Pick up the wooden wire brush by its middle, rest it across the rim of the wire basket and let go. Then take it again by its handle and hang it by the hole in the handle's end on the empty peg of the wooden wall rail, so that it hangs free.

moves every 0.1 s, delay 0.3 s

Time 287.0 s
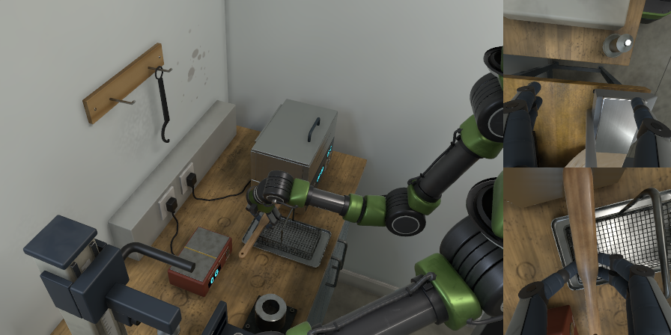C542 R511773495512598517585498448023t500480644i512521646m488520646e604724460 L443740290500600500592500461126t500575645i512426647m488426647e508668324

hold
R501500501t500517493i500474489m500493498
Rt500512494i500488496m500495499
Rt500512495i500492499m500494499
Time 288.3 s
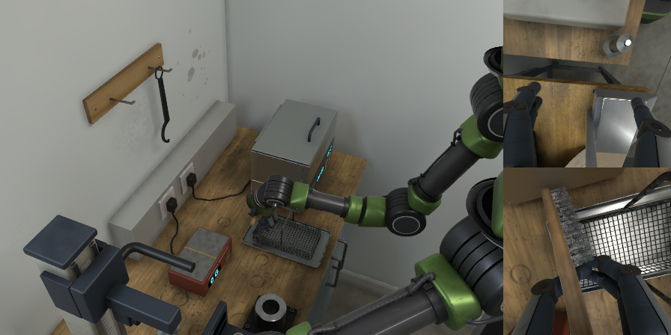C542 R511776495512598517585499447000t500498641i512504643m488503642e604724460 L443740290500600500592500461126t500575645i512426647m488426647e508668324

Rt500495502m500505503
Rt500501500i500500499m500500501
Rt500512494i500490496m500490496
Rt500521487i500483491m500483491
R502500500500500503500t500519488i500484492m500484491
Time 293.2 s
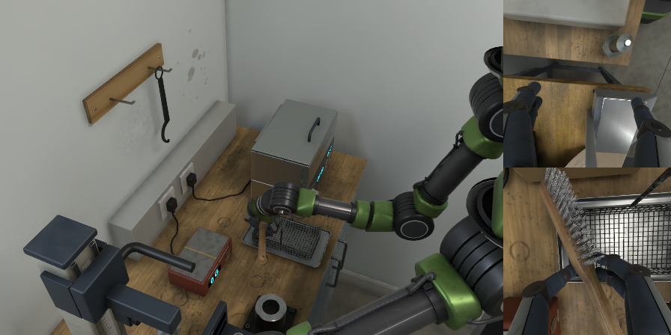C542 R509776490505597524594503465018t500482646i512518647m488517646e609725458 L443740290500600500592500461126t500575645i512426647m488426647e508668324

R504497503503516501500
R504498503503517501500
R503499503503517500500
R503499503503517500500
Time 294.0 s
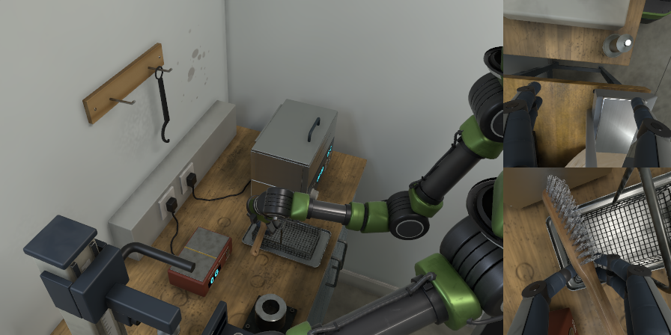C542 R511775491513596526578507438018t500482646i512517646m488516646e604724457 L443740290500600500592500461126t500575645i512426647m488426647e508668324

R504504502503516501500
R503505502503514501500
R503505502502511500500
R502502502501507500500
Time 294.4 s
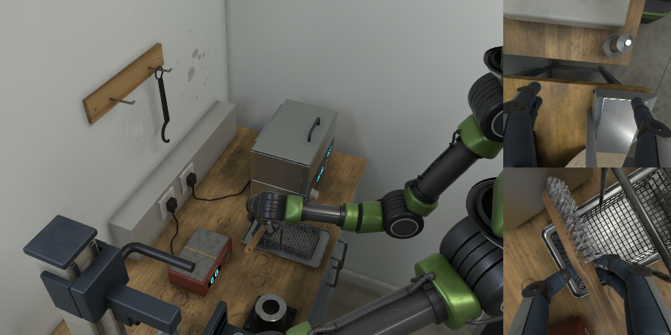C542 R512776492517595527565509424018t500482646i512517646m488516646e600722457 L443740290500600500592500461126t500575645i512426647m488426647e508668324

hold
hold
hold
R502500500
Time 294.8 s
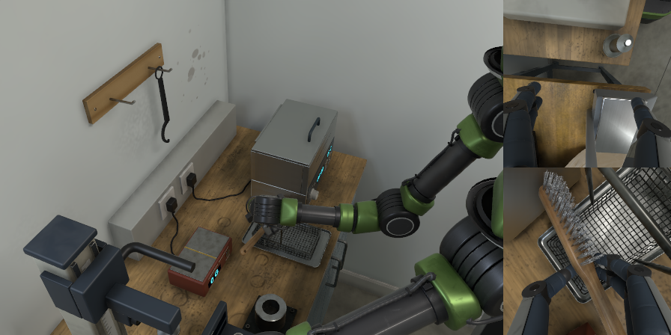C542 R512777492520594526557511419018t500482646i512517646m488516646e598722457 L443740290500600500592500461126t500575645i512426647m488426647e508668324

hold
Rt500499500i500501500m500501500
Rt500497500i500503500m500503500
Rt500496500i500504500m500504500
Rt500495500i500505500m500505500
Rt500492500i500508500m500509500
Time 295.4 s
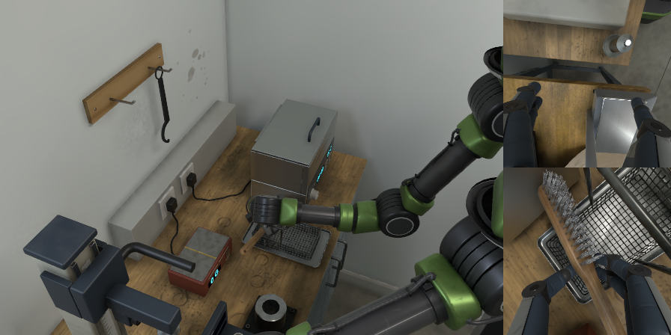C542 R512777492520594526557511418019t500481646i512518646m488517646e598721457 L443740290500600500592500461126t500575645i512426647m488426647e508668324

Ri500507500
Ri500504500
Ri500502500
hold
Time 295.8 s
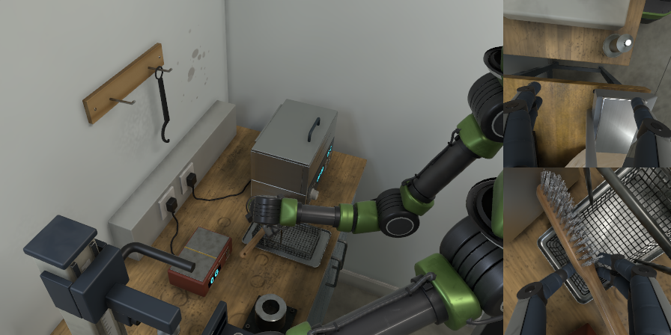C542 R512777492520594526557511418032t500475646i512524646m488523646e598721457 L443740290500600500592500461126t500575645i512426647m488426647e508668324

hold
hold
R500497502t500494500i500506500m500506500
R500495503
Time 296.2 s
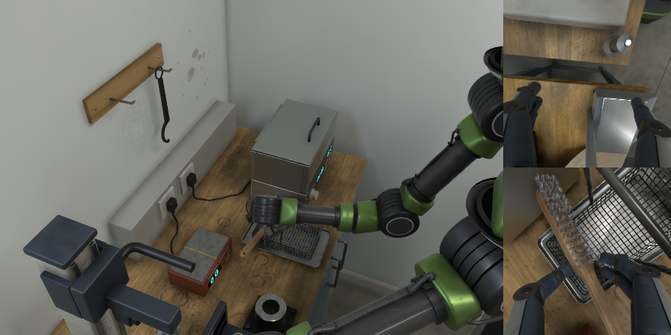C542 R512777492520594526557511418038t500471646i512527647m488527646e598721457 L443740290500600500592500461126t500575645i512426647m488426647e508668324

R499494504i500505500
R499493504
R498489502498497502500
R498485498495494503500
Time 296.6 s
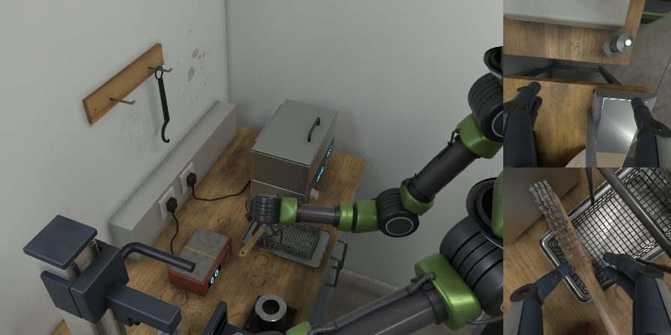C542 R512776493520594526557511418049t500466646i512532647m488532646e597721457 L443740290500600500592500461126t500575645i512426647m488426647e508668324

R496481493492490505500
R494480489490488505500
R490484485489486506500
R487490481488485506500
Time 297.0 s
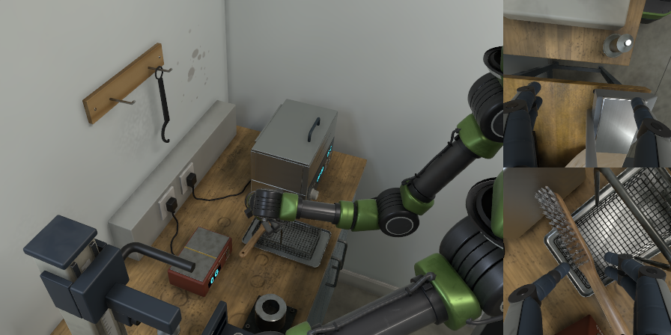C542 R511772492516596523561509421050t500466646i512533646m488533646e599722457 L443740290500600500592500461126t500575645i512426647m488426647e508668324

R484495478488485507500
R483499478488485507500
R485508480488486506500
R488517483489487506500
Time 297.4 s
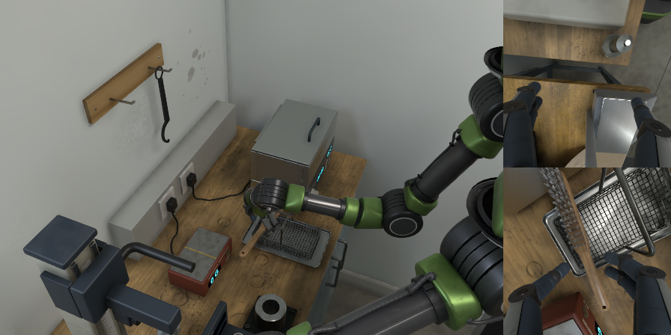C542 R506768486507599512572503431050t500466646i512533646m488533646e601723458 L443740290500600500592500461126t500575645i512426647m488426647e508668324

R492523488492491504500
R496523493495494503500
R499516497
R501509500
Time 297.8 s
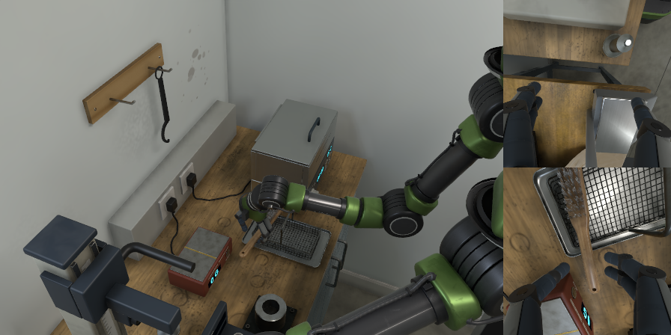C542 R501773480500600501582500442050t500466646i512533646m488533646e602723458 L443740290500600500592500461126t500575645i512426647m488426647e508668324

hold
hold
hold
Rt500505500i500496500m500496500
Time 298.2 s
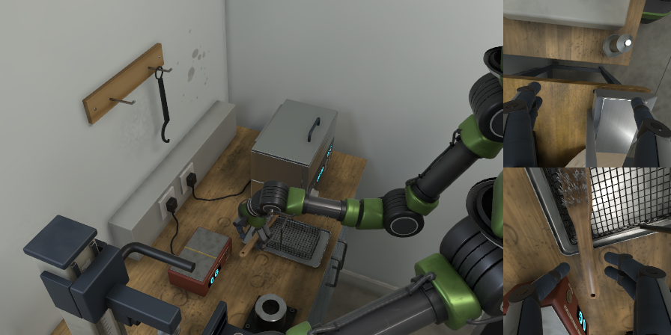C542 R501777479499600499583500444050t500466646i512533646m488533646e602723458 L443740290500600500592500461126t500575645i512426647m488426647e508668324

Ri500495500m500495500
Rt500505500
Rt500506500i500495500m500495500
Rt500506500i500495500m500495500
Rt500506500i500495500
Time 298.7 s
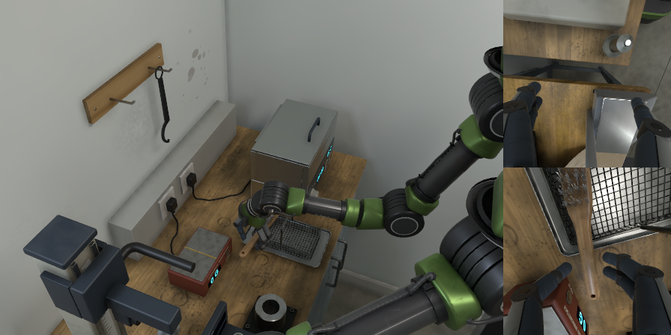C542 R501777479499600499583500444042t500470646i512529647m488529646e602723458 L443740290500600500592500461126t500575645i512426647m488426647e508668324

Rt500506500i500495500m500496500
Rt500506500i500495500m500496500
Rt500506499i500495500m500496500
Rt500506499i500495500m500496500
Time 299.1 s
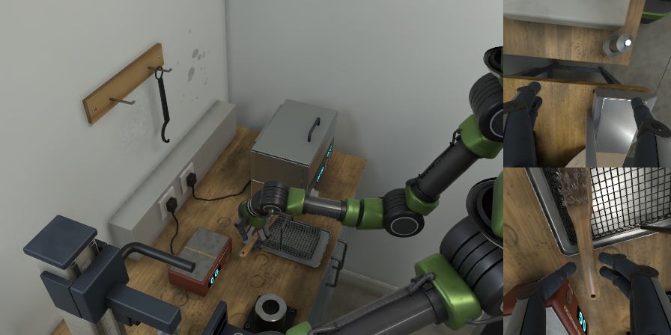C542 R501777479499600499583500444031t500476646i512524647m488525646e602723458 L443740290500600500592500461126t500575645i512426647m488426647e508668324

Rt500506500i500495500m500496500
Ri500495500m500496500
Rt500499500i500499500m500500501
Rt500509496i500492497m500493498
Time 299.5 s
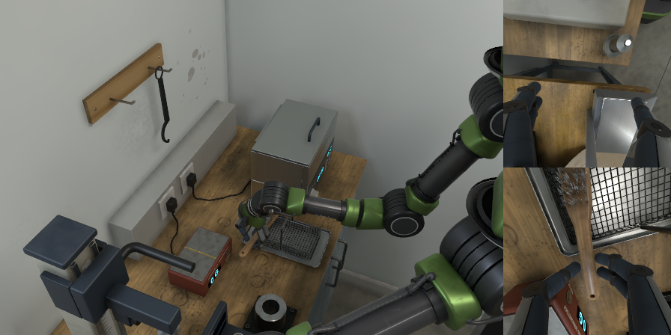C542 R501777479499600499583500444020t500483645i512519647m488521646e602723458 L443740290500600500592500461126t500575645i512426647m488426647e508668324

Rt500519490i500485494m500485494
Rt500526486i500479491m500479491
hold
R500498501500504500500i500479491
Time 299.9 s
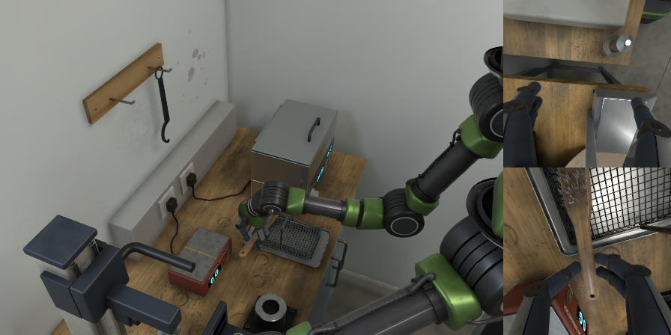C542 R501777479499600499583500444017t500484645i512518647m488519647e602723458 L443740290500600500592500461126t500575645i512426647m488426647e508668324

R499497501500508500500m500479491
R497497502500513500500i500478491
R496498503500516500500
R496499503500517500500
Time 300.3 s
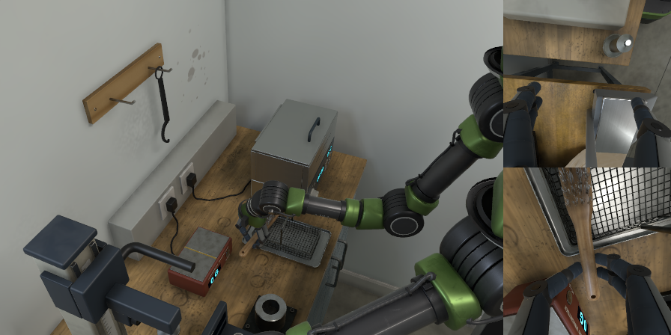C542 R501777479499600499582500443014t500486644i512517646m488519646e602723458 L443740290500600500592500461126t500575645i512426647m488426647e508668324

R496500502500516501500
R498500502500511500500
hold
R501500501
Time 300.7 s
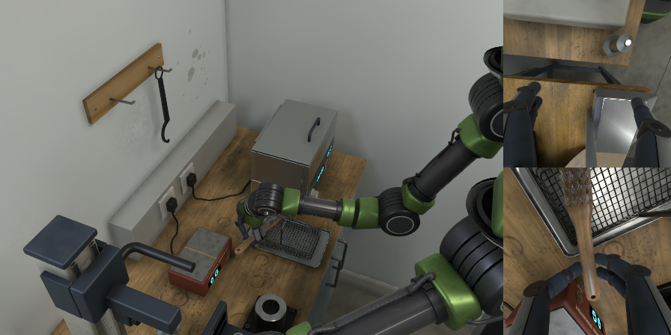C542 R499777480499600499571500430014t500486644i512517646m488519646e599722458 L443740290500600500592500461126t500575645i512426647m488426647e508668324

hold
hold
hold
Rt500512495i500489496m500489496
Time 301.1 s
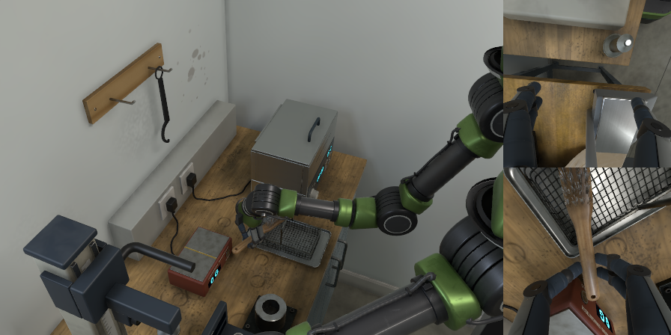C542 R498777480499600499566500425014t500486644i512517646m488519646e597721458 L443740290500600500592500461126t500575645i512426647m488426647e508668324

Rt500499500i500499500m500499500
Rt500498500i500501500m500501500
Rt500498500i500503500m500503500
Rt500498500i500504500m500504500
Rt500493500i500507500m500507500
Rt500492501m500505500
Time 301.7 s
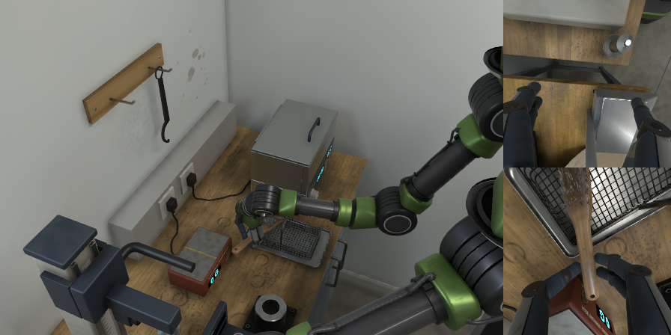C542 R498777480499600499566500425019t500483644i512519647m488521647e597721458 L443740290500600500592500461126t500575645i512426647m488426647e508668324

Rt500493501i500504500m500502500
Rt500496501
Rt500497501
hold
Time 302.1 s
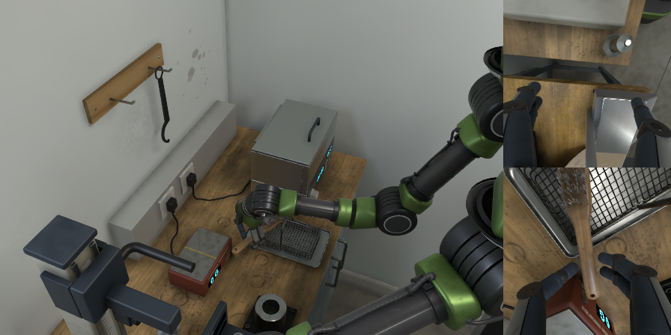C542 R498777480499600499566500425032t500476645i512525647m488526647e597721458 L443740290500600500592500461126t500575645i512426647m488426647e508668324

Rt500499500
R503499501498500503500
R505499502495499506500
R507500503493498509500
R508501504491498511500
R507500503492498510500
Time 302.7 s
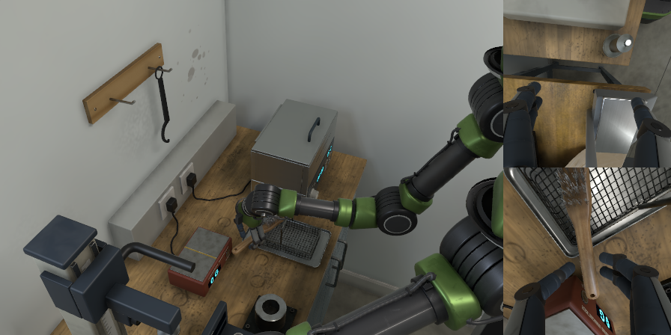C542 R498777480498600498566500425035t500474645i512526647m488526647e597721458 L443740290500600500592500461126t500575645i512426647m488426647e508668324

R505500503
hold
hold
hold
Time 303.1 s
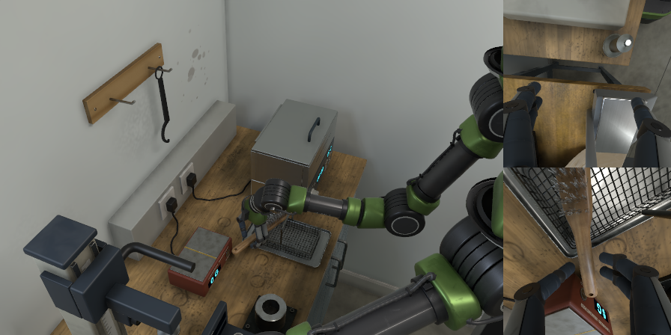C542 R500777481488599489567500426035t500474645i512526647m488526647e604724459 L443740290500600500592500461126t500575645i512426647m488426647e508668324

hold
Rt500504500i500495500m500496500
Rt500505500m500495500
R501500500i500494500m500495500
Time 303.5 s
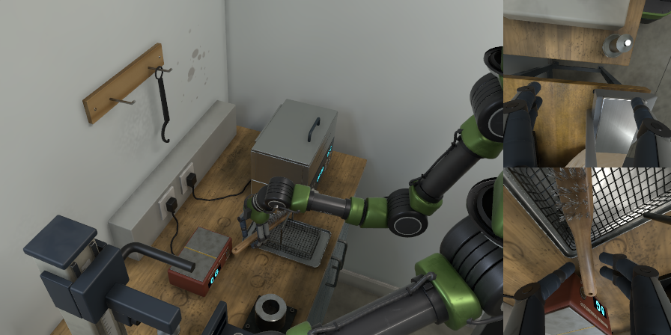C542 R500777481486598487568500426035t500474645i512526647m488526647e605724459 L443740290500600500592500461126t500575645i512426647m488426647e508668324

Rt500505500i500494500m500495500
Rt500505500i500494500m500495500
R501500501t500505500i500494500m500495500
Rt500505500i500494500m500495500
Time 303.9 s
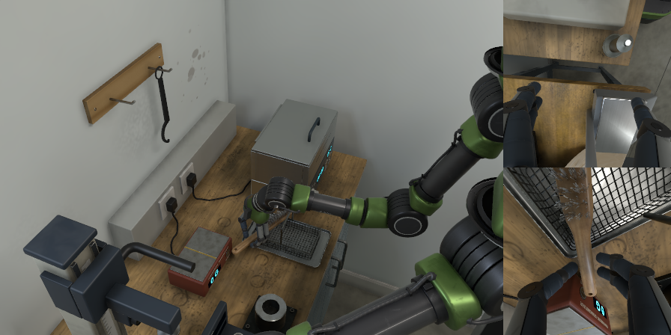C542 R500778481486598487568500426024t500479645i512520647m488520647e605724459 L443740290500600500592500461126t500575645i512426647m488426647e508668324

Rt500501500i500499500m500499500
Rt500510496i500491496m500492497
Rt500520491i500484493m500485494
Rt500527486i500478490m500479491
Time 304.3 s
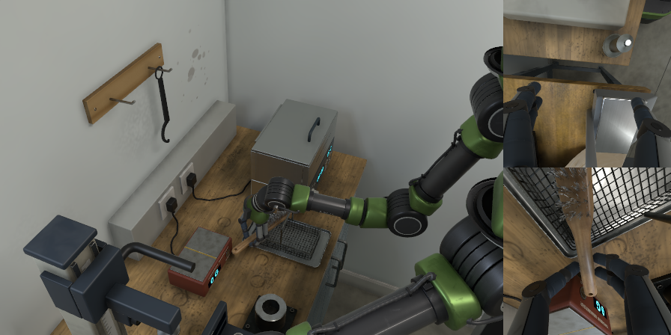C542 R500778481486598487568500426018t500482646i512516648m488517647e605724459 L443740290500600500592500461126t500575645i512426647m488426647e508668324

Rt500525487
Ri500478490m500478490
hold
hold
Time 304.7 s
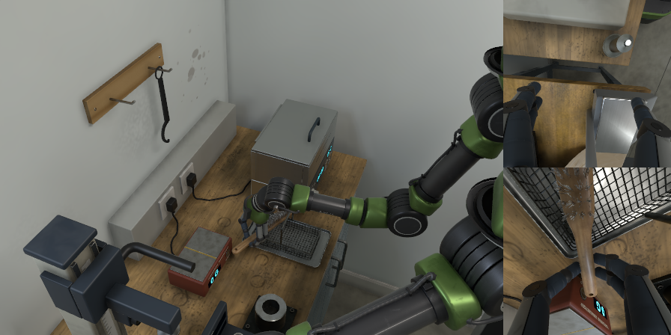C542 R500778481486598487568500426014t500485644i512516647m488517647e605724459 L443740290500600500592500461126t500575645i512426647m488426647e508668324

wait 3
R501498500
R500489500503501500500
R499476499505500499500
R495459498507498501500
R492445498508494502500
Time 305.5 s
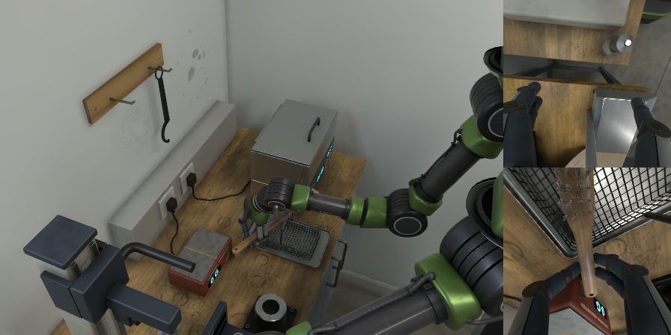C542 R500777481486598488568501426014t500485644i512516647m488517646e605724459 L443740290500600500592500461126t500575645i512426647m488426647e508668324

R488435496509491504500
R486431495509489506500
R484430495508490508500
R482431495507493510500
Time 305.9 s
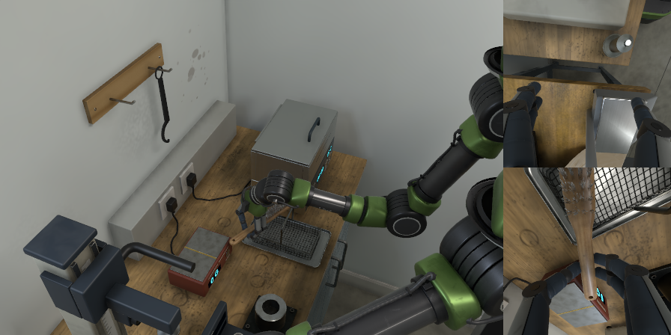C542 R498764481485599494570507429014t500485644i512516647m488516646e604724459 L443740290500600500592500461126t500575645i512426647m488426647e508668324

R479437497504500512500
R476444499501508513500
R475455502498514514500
R475464503495518514500
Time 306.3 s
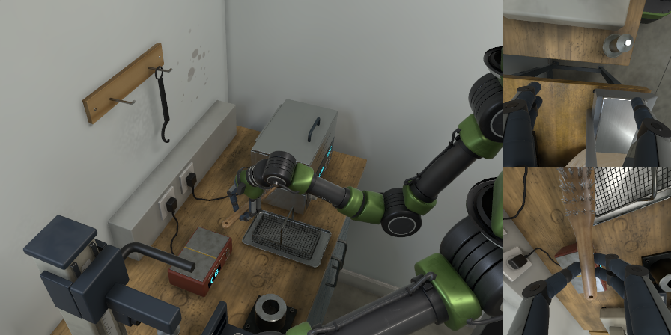C542 R492742479475597501576520438014t500485644i512516647m488516646e600722458 L443740290500600500592500461126t500575645i512426647m488426647e508668324

R476469504494519513500t500523489i500477489
R476469505493520513500
R477467505493520513500
R477466504492519514500
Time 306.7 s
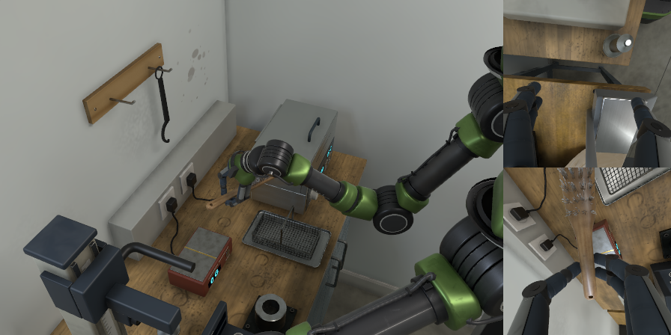C542 R482726479460591503559529424014t500485644i512516647m488516646e592719457 L443740290500600500592500461126t500575645i512426647m488426647e508668324

R478466504492519514500
R478467504492519514500
R478467504492519514500
R478468504492519514500
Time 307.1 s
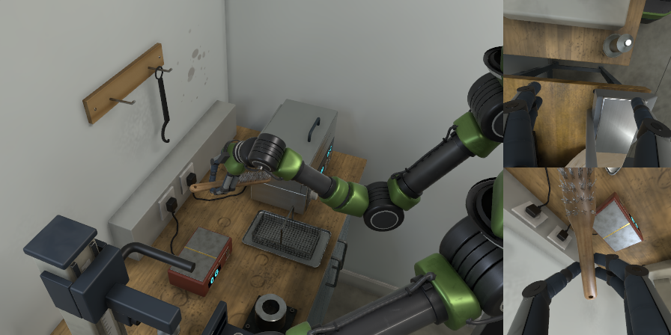C542 R474717480449586505539529412014t500485644i512516647m488516646e587716457 L443740290500600500592500461126t500575645i512426647m488426647e508668324

R479468505491519514500
R479468505491518514500
R479467505491518514500
R479467505491518514500
